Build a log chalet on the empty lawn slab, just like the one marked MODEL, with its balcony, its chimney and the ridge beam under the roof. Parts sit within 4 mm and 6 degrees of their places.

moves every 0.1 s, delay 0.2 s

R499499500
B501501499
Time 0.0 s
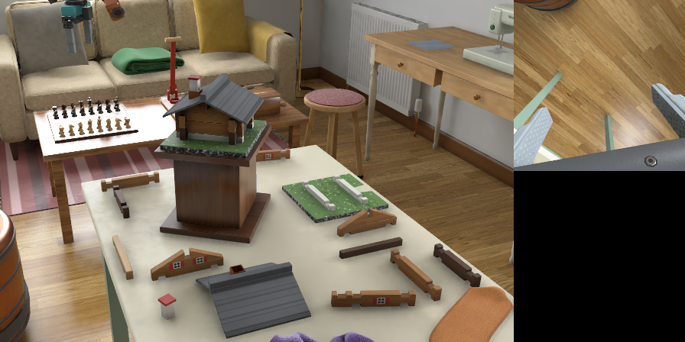C524 R370609717500600500518500598110

B504505495
R499499499 B509511490
B514517484
B518521479
B521526475
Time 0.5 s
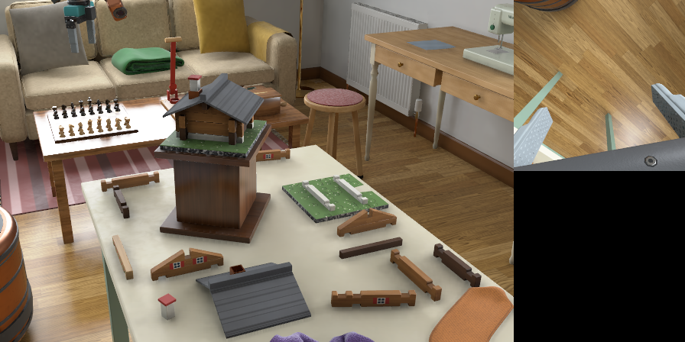C524 R375609716500600500520500598110

B525531470
B530535466
B534538462
B536542458
B539545455
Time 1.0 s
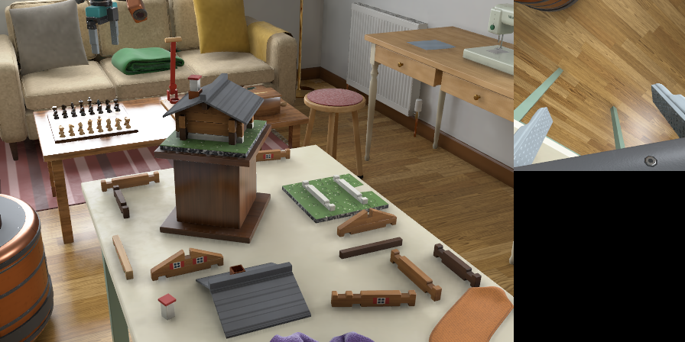C524 R395609712500600500532500595110

B542548453
B544550450
B546552448
B547553447
B548554446
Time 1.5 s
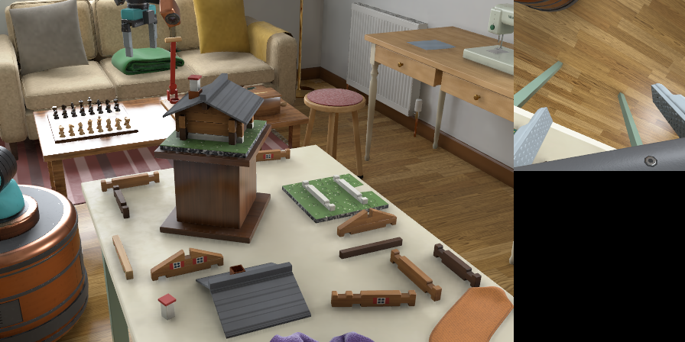C524 R425609701500600500548500587110

B548554445
B548554445
B548554446
B547553448
B545551449
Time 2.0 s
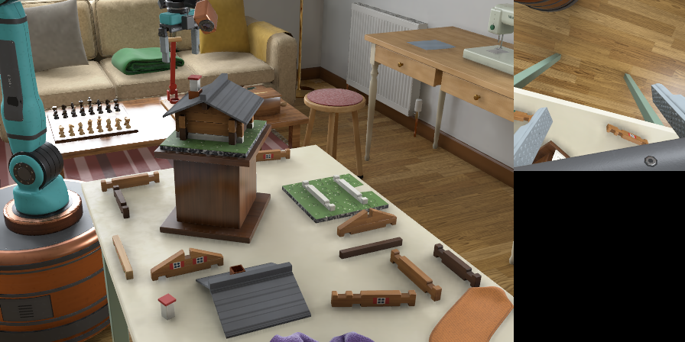C524 R455609683500600500565500576110

B543549451
B540546454
B538543457
B535540460
B531537464
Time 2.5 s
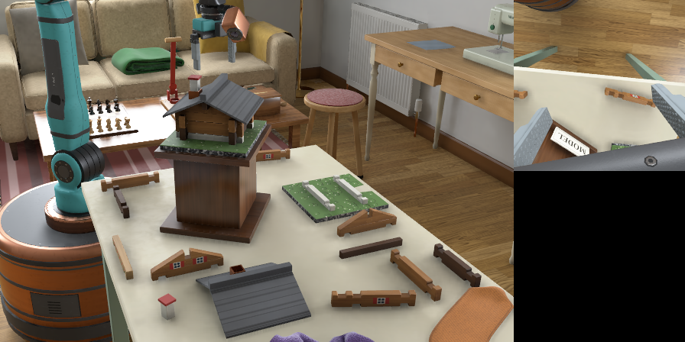C524 R478609662500600500578500563110

B527533468
B524528472
B520523477
B516518482
B511514487
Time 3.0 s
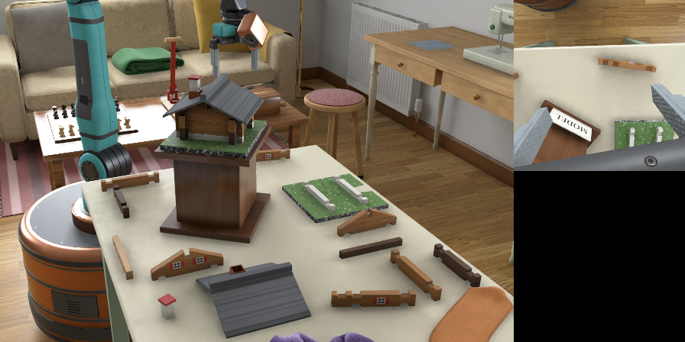C524 R492609645500600500585500553110

B506509492
hold
B500503497
B499507495
B499514492
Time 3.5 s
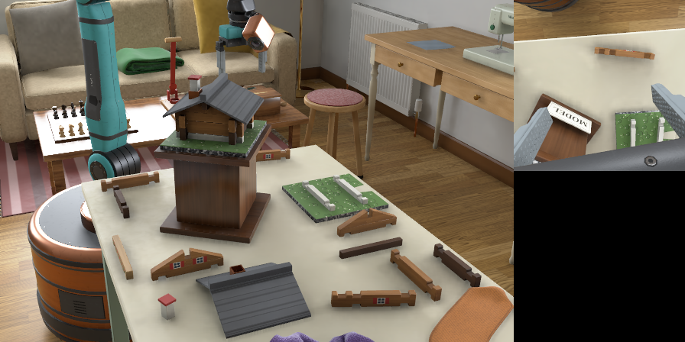C524 R493608642500600500586500551110

B499520488
B499526484
B498531481
B498536479
B498540476
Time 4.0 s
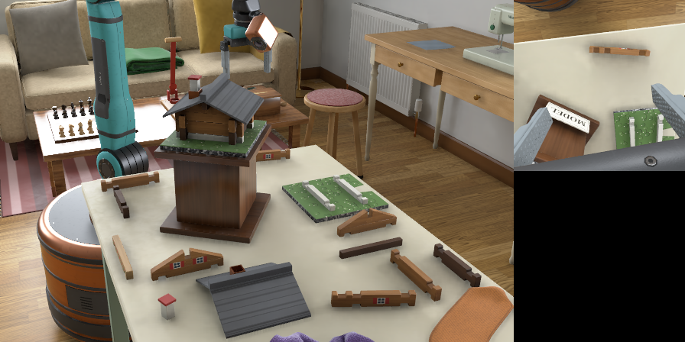C524 R499609643500600500589500546110

R500499501 B497545473
B497549470
B497554467
B498557465
B497561463
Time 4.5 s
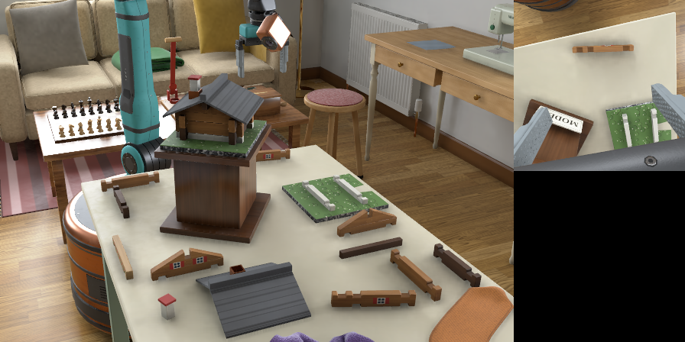C524 R510609644500600500593500537110

B497564461
B497567459
B497569458
B497571457
B497572456
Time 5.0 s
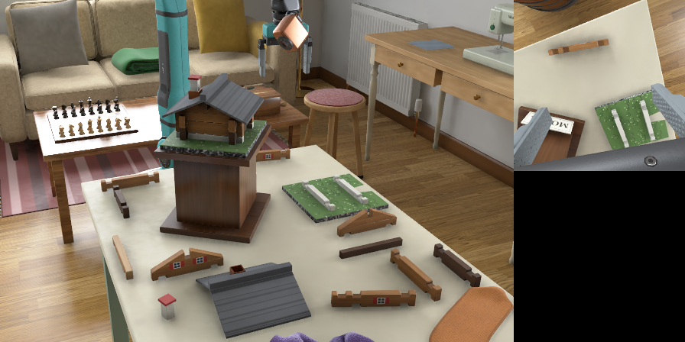C524 R525609643500600500597500522110

B498573455
B498574455
B497575455
B497574455
B497573455
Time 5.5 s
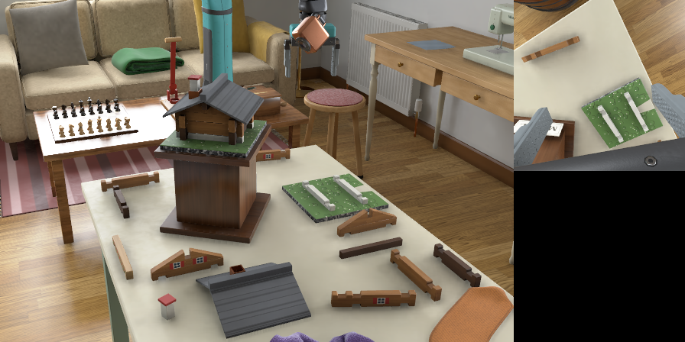C524 R544609639500600500600500504110

B497572456
B497571457
B497569458
B497567459
B497564461
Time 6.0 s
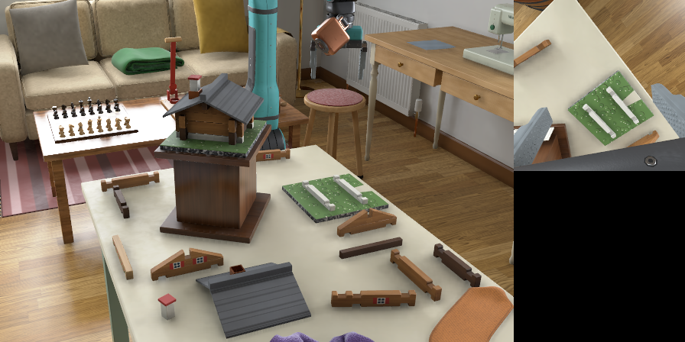C524 R560609632500600500599500487110

B498561463
B498557465
B497553467
B497549470
B498545473
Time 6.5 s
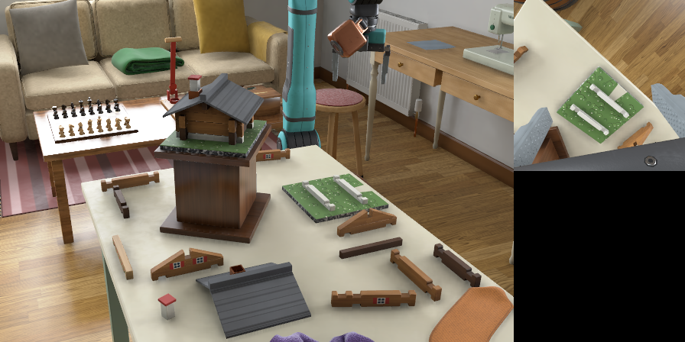C524 R570609625500600500597500475110

B498541475
B498536478
B498530482
B498525485
B498520488
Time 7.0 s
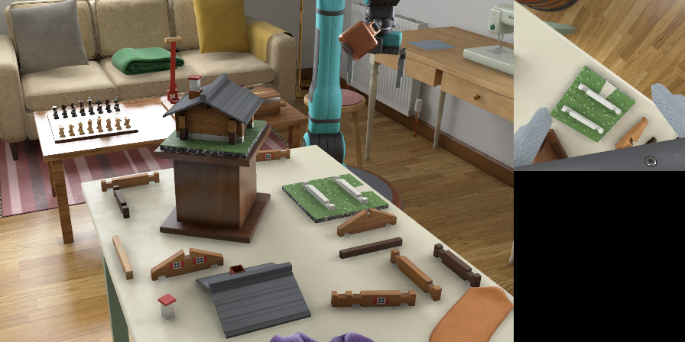C524 R578609620500600500594500467110

B499514491
B500508495
hold
hold
hold
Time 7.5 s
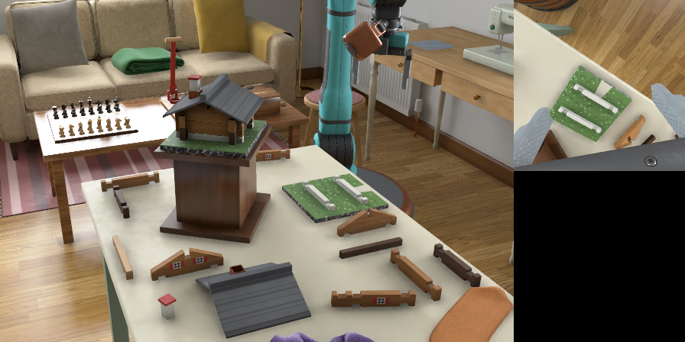C524 R580609618500600500593500464110

hold
R500500499500500500460
R503504489500497500460
R506510474500495500460
R510518455500491500460
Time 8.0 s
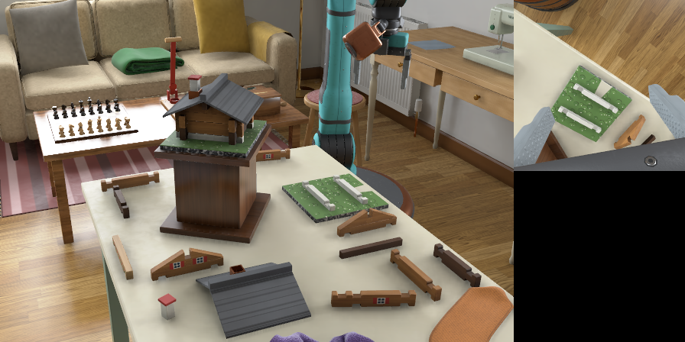C524 R580609617500600500594500465083

R513524440500488500467
R516528431500486500500
R517529427500485500500
R518529426499485500500
R517529426499485499500
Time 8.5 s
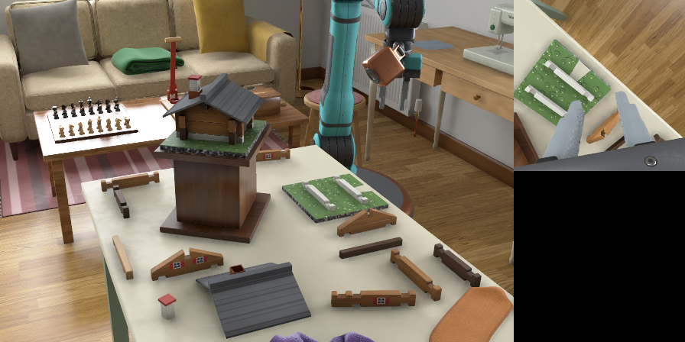C524 R585619591500600501598500482036

R517529427499485499500
R516530426499485499500
R516530426499485500500
R516530426499485500500
R517529427499485500500
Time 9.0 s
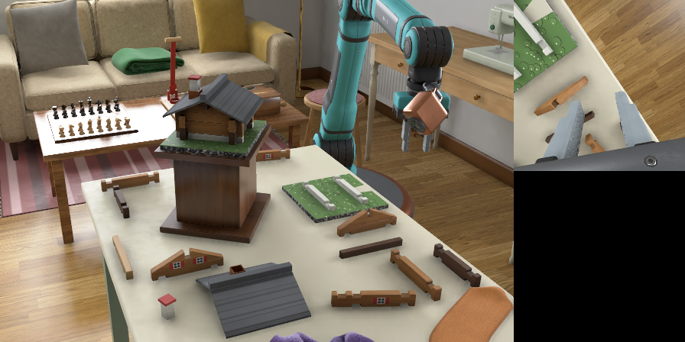C524 R593634555500600500600500508036

R517529427499485500500
R517531428499486500500
R515533430500486499500
R513536441500488499500
R510537454500491499500
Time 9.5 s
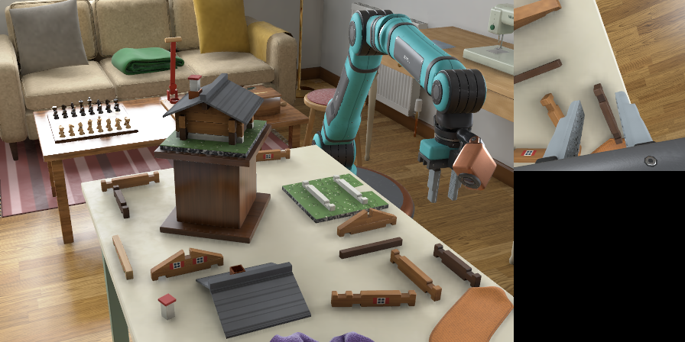C524 R600649523500600501595500530036

R506532472499494500500
R503524486
R501513495
R500505499
hold
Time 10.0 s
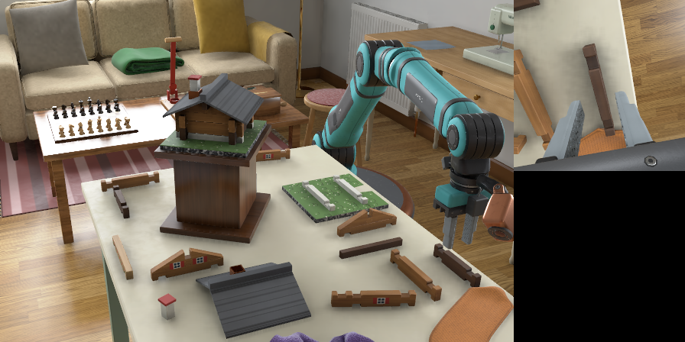C524 R603660512500600500593500537036

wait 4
R499497502
R499496503
hold
hold
hold
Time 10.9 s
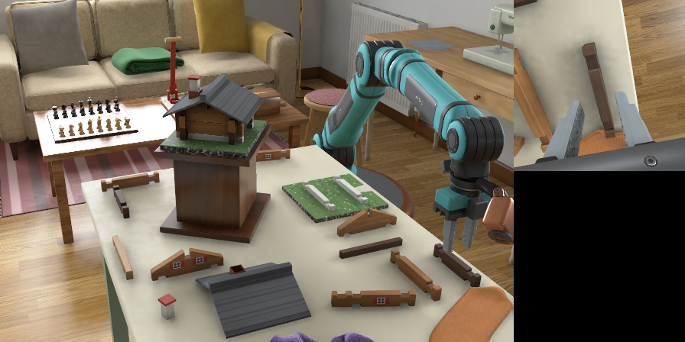C524 R603660512500600500593500536036

R500505499
R501513497
R502522496
R501525497
R501522499
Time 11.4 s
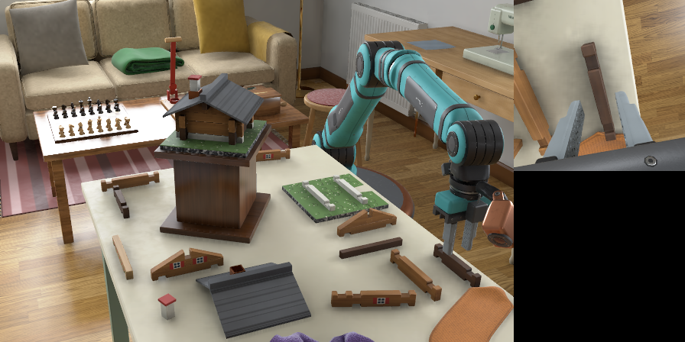C524 R603666511500600500593500536036

R500516500
R500508501
hold
hold
R499499501
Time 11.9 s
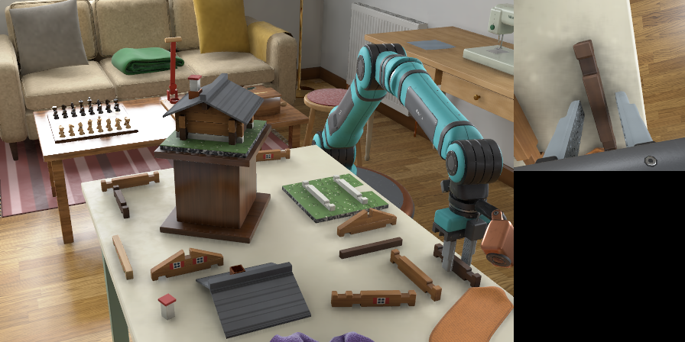C524 R603672511500600500593500536036

hold
hold
hold
R500498501500500500464
hold
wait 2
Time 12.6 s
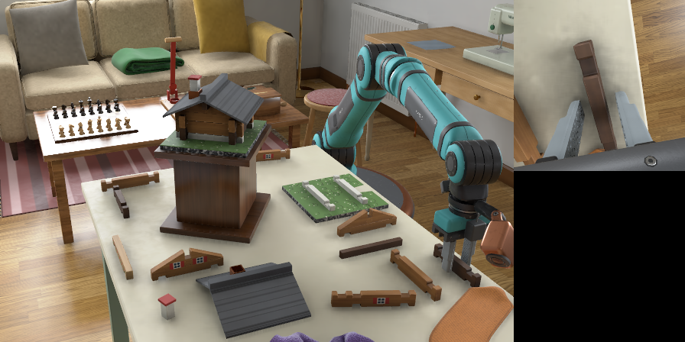C524 R603672511500600500593500536013

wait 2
R499490501
R499476501
R496459506500497500500
R490445515500491500500
R479445530500481500500
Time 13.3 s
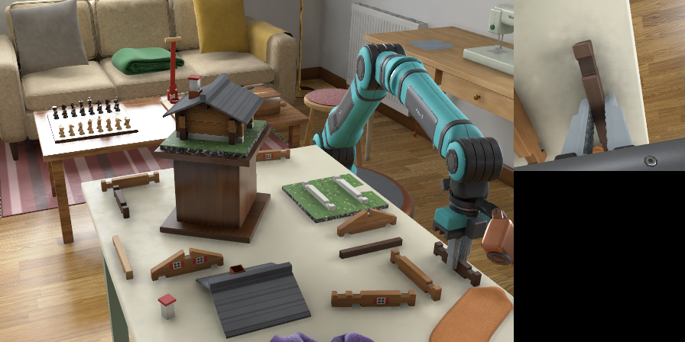C524 R603666511500600500593500537013

R467458547500470500500
R458476560500461499500
R454489566500457499500
R452495567500456500500
R452498568500455500500
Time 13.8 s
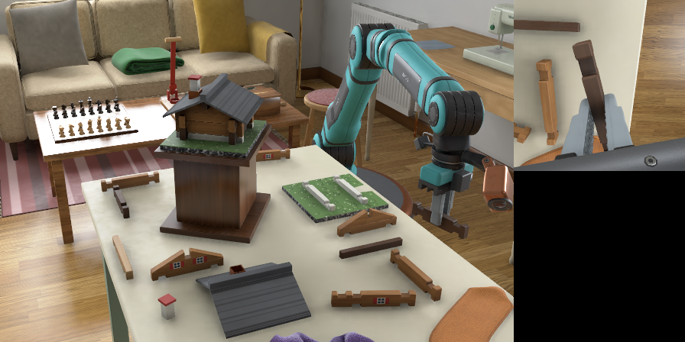C524 R591650528500600500572500570013

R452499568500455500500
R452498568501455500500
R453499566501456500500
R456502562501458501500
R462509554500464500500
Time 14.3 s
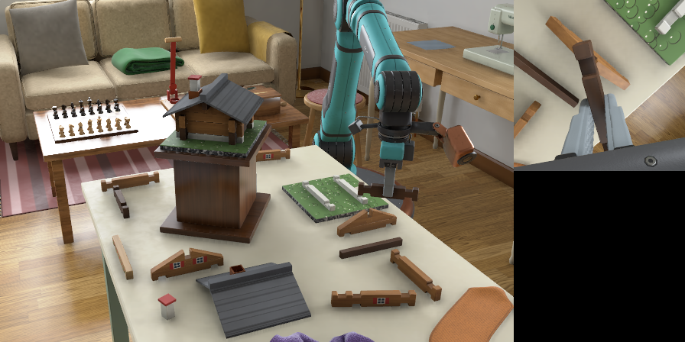C524 R569650560500600499504501600013

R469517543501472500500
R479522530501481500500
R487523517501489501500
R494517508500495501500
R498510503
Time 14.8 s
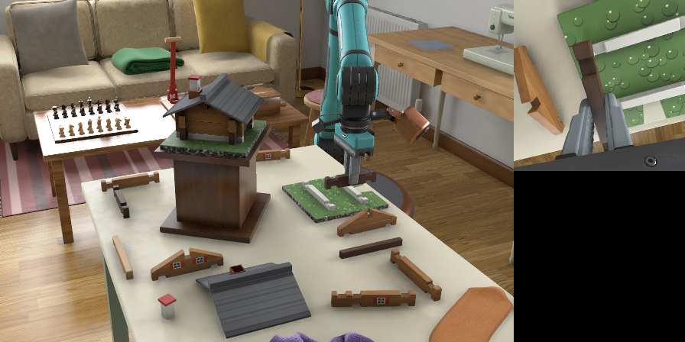C524 R557657578500600500464500593013

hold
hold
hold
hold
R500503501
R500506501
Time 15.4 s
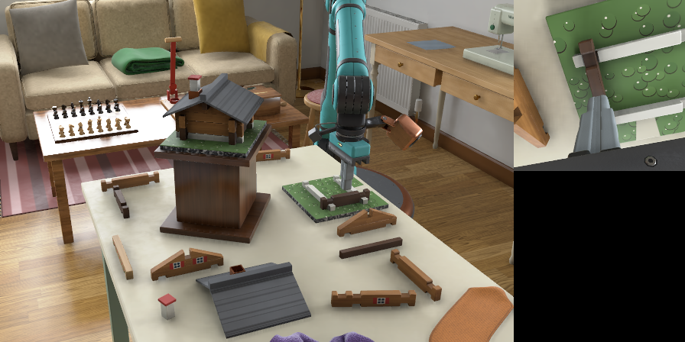C524 R556660578500600500463500593000

R500508501
R500507501
R500505502
hold
R500500501
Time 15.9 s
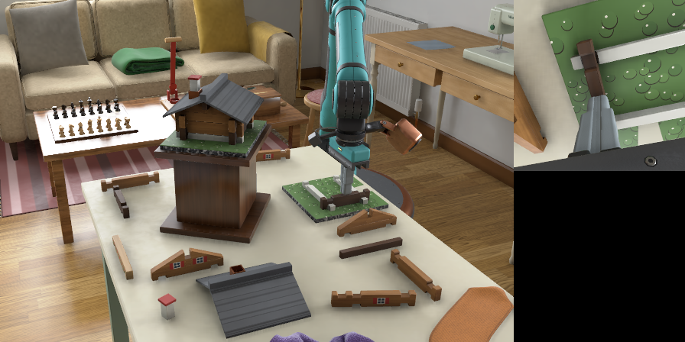C524 R556664578500600500463500593000

hold
hold
R497487503500501500536
R492474508500504500500
R480465521499510499500
R468463535499517499500
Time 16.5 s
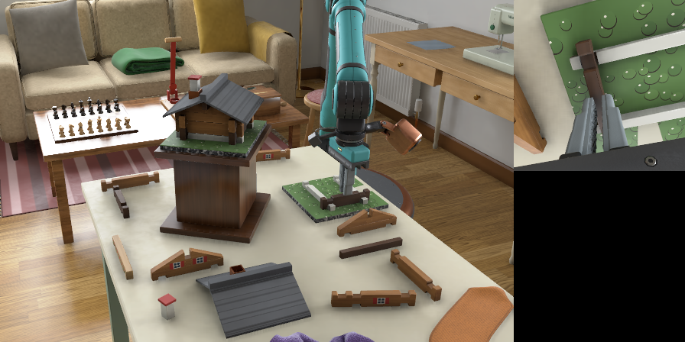C524 R555659580500600500466500594036

R457462545499522498500
R452462548500524498500
R449462548500524498500
R447463547500524498500
R444466544500524498500
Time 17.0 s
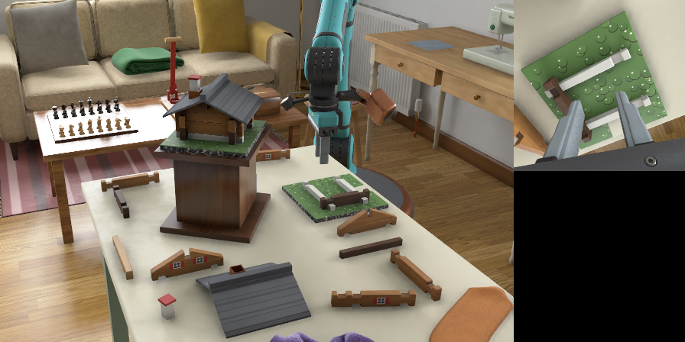C524 R538645597503600499495501600036

R441470542499524498500
R437476540499524497500
R435479540498524497500
R433483539497523497500
R433484539497522498500
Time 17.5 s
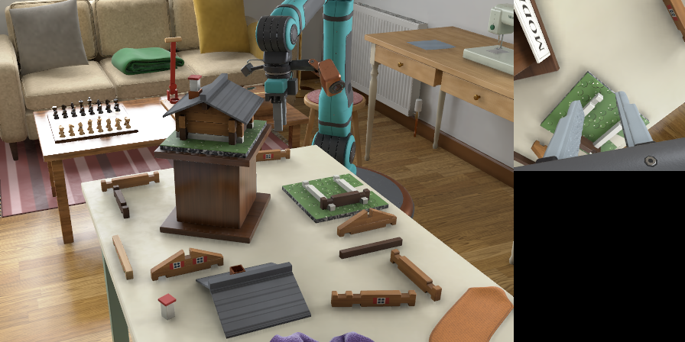C524 R512632615507600495531503595036

R432484539497522498500
R432485539497522498500
R431488538496522497500
R430491536496522498500
R428496532496524498500
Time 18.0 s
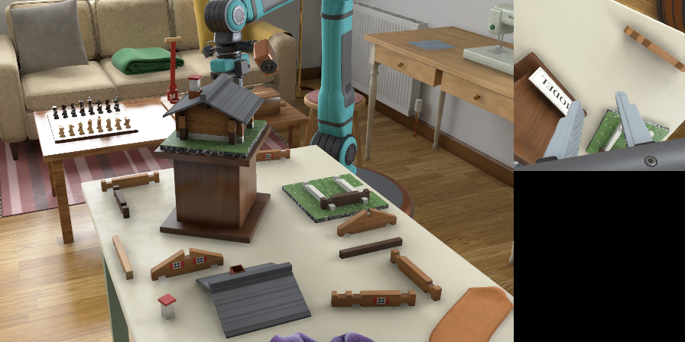C524 R483626632509599487561505579036

R428502526496525497500
R431509512496523496500
R435516495497519496500
R438522478497514495500
R438526466497511494500
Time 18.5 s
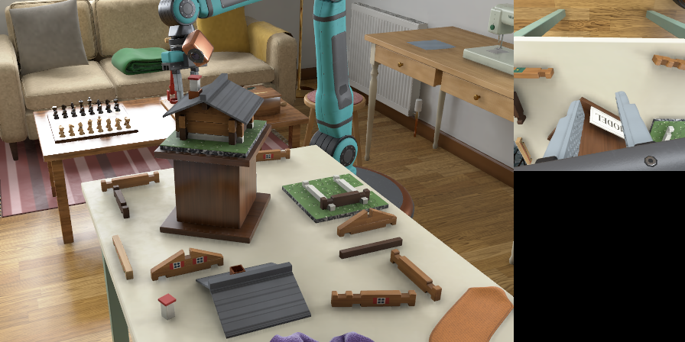C524 R452627641509597478585504553036

R440527460497509494500
R443529456497508494500
R454532450496506496500
R463535443495505499500
R475538438495504500500
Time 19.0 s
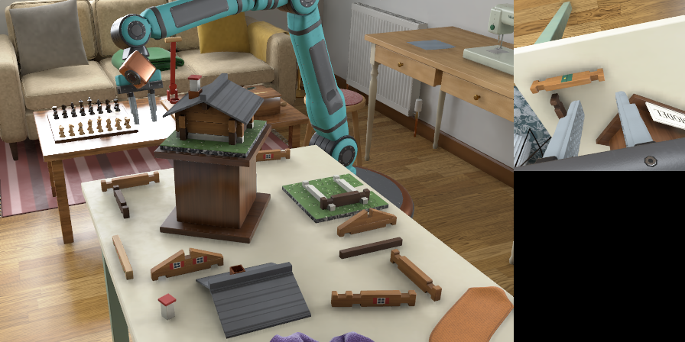C524 R425642622515595471592498540036

R482539436494503500500
R488537440494501499500
R492533448495500499500
R496524460496500500500
R498516473497500500500
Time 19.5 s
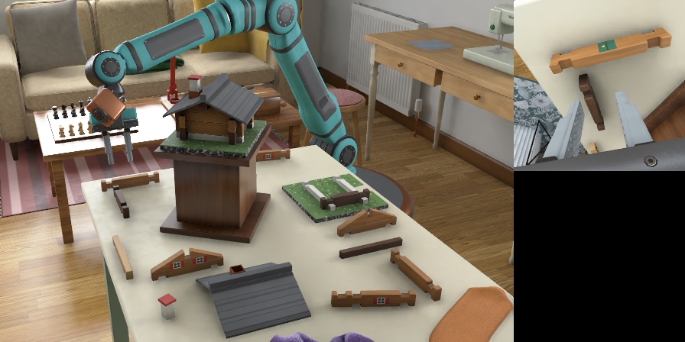C524 R417658596515592464593499537036

R499507486
hold
hold
R502498500
hold
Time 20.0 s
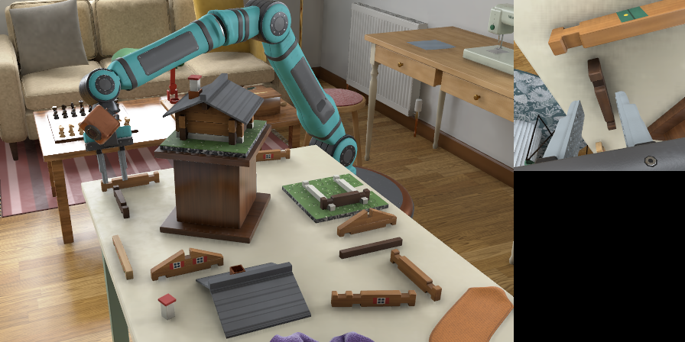C524 R416661591515591462593500537036

hold
hold
R502499500
R503499500
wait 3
R503504495
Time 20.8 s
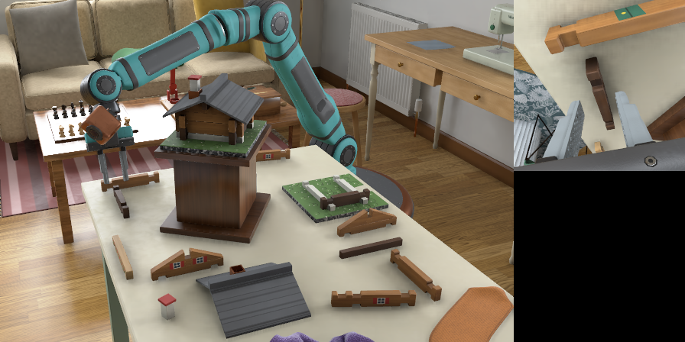C524 R417662591515591462593500537036

R506510489
R508517485
R507519485
R505517489
R504513493
R503507497
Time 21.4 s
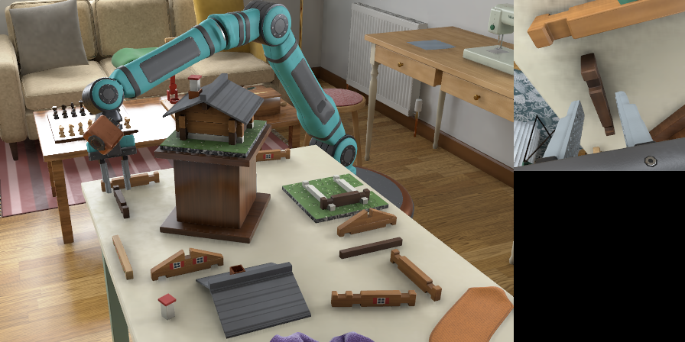C524 R419668586515591463593500537036

hold
hold
hold
R501498500500500500464
hold
hold
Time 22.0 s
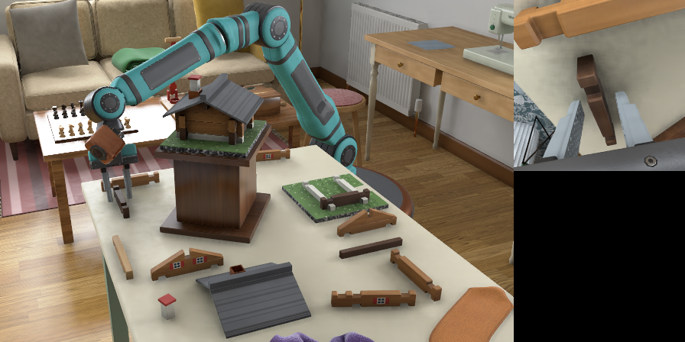C524 R419671584515591462593500537036

hold
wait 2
R501491501
R501476501
R503456504499502500500
R506438508499504500500
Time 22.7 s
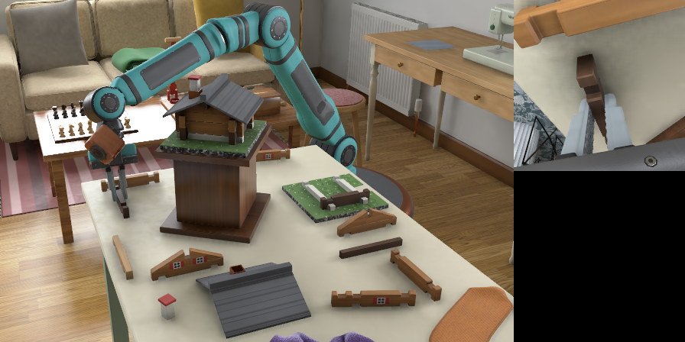C524 R419668584515591462593500537013

R513434521500511500500
R523440536500519501500
R532458552500527500500
R539476563500532501500
R541490568500536500500
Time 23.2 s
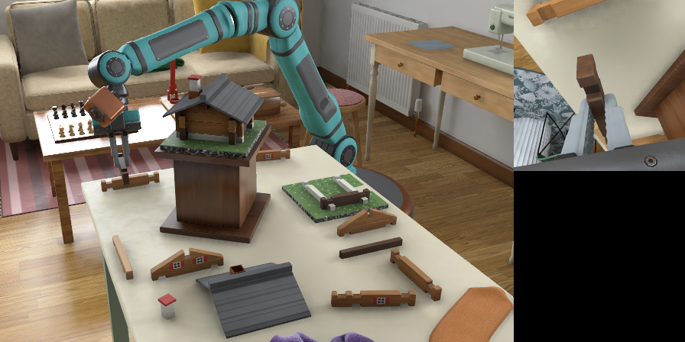C524 R426644595507591460599500517013

R543497570501537500500
R543499571501537500500
R544499571501537501500
R547499569501537501500
R552498565501537500500
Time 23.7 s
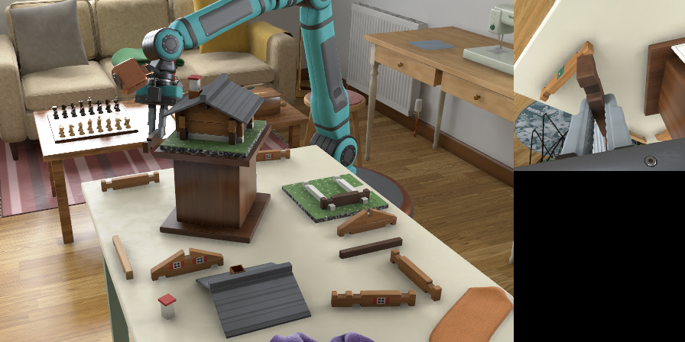C524 R442642622487591461595499468013

R558498558501536500500
R565499549501534500500
R572499535501531500500
R578499519501528500500
R579498501501522500500
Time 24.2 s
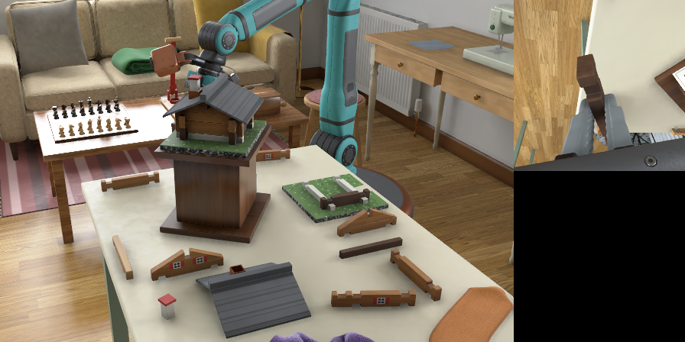C524 R470642649467591475560499420013

R579498485501517500500
R576498471501511499500
R573499460500506499500
R569499453500503499500
R567499449
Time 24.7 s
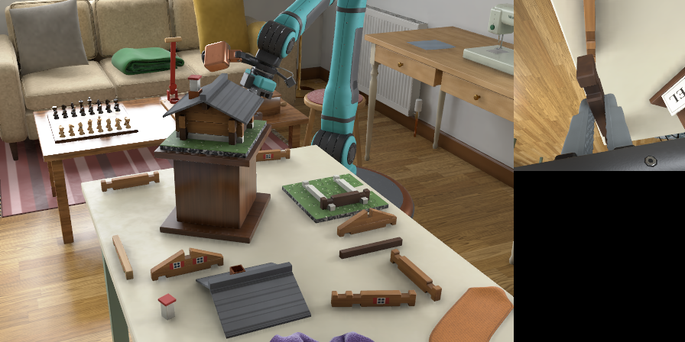C524 R504642642461591484538500407013

R567499447
R567499446
R566504446
R564513447
R555525454
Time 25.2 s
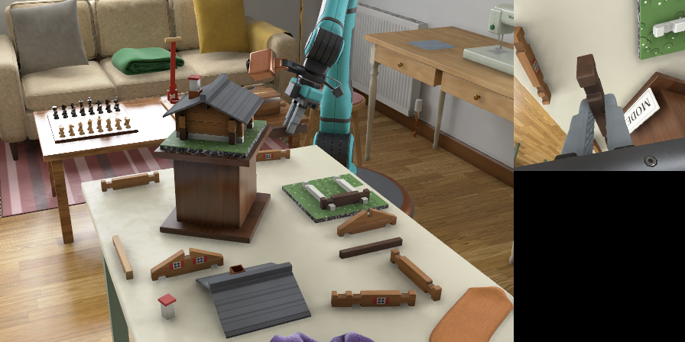C524 R529642622461591485537500407013

R542537466
R526540478
R514535489
R506523496
R502510499
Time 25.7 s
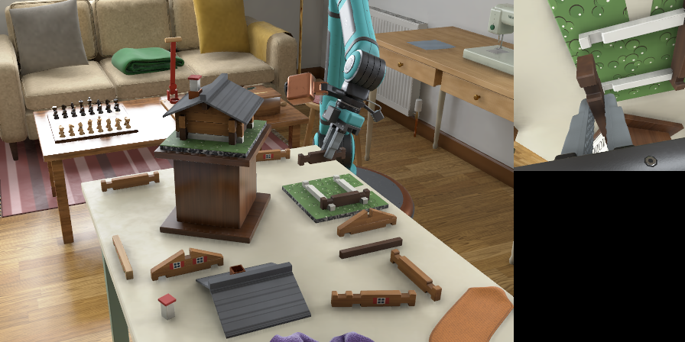C524 R548657605462591485537500407013

hold
hold
hold
hold
hold
R499499501
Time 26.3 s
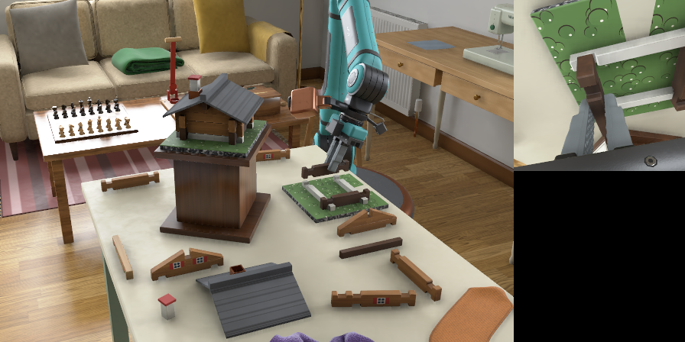C524 R549660605462591485537500407013

R498500501
hold
R499499501
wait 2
R500505501
R500511501
R500515501
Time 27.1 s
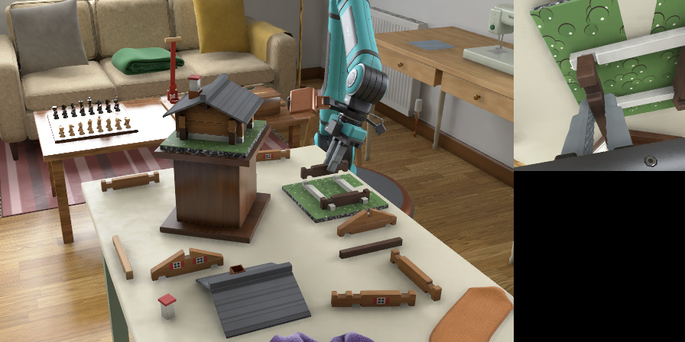C524 R549660605462591485537500407013

R500514501
R500510501
R500507501
R500506501
R500505501
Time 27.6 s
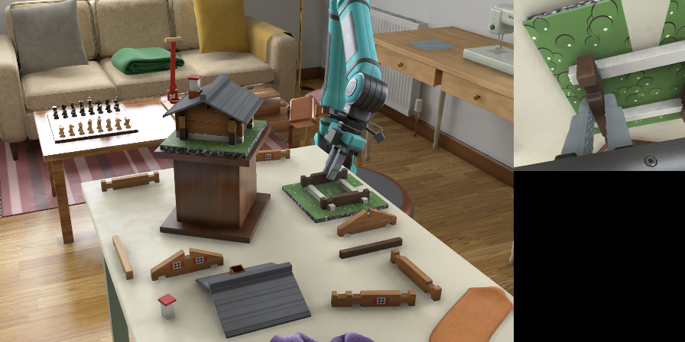C524 R549666605462591485537500407013

hold
hold
hold
R500499501500500500523
hold
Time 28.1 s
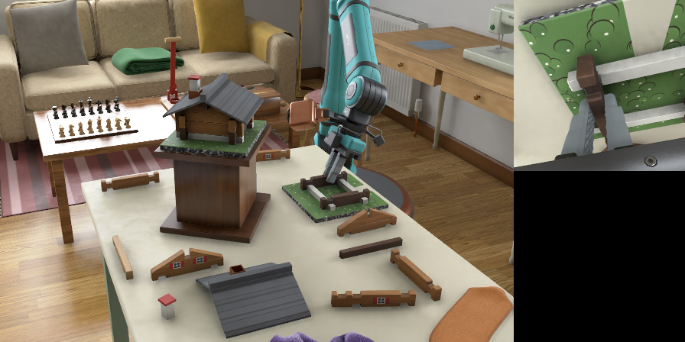C524 R548668605462591485537500407014

hold
hold
R500491501
R500478501
R498459503
R495442505
